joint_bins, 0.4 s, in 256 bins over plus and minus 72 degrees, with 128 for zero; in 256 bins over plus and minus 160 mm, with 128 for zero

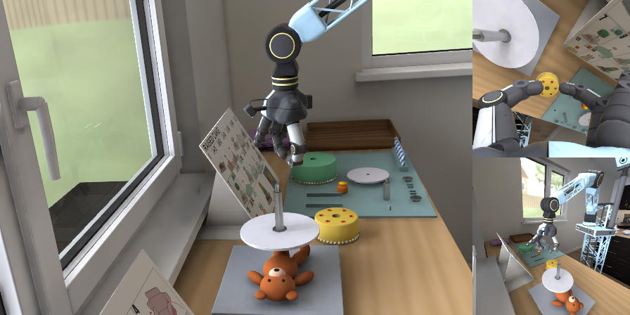R joints -47 48 -23 79 18 55 62, 737 418 1008, 4 -2 -100, 75 -67 4, 27, tips 0 -26 158, 30 124 158, 0 24 160, -30 125 157. Torso joints 556. Camera 235 1447 1398, 51 -81 -31, -86 -51 -9

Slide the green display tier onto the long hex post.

139 127 129 135 129 123 118 44 128 128 128 128 128 128 128 128 128 128 128 128 128
